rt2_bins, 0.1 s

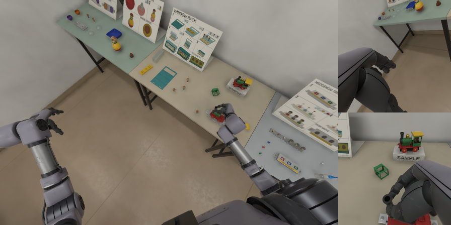R 401 -425 113, 50 27 -82, 35 -93 -10, 1, tips 14 34 124, 21 56 125, 5 44 67, -12 41 60, -27 39 54. L 592 424 250, 0 0 -100, -100 0 0, 96, tips 15 12 123, 26 -105 124, 5 -106 125, -16 -106 122, -40 -102 103. Base. Camera 212 -20 882, 34 -13 -93, -36 -93 0

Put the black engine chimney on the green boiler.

0 127 128 126 130 125 128 255 128 128 128 128 127 128 128 128 128 128 128 128 128 128 128 128 128 128 128 128 128 0 128 128 128 128 128 128 128 128 128 128 128 128 128 128 128 128 128 128
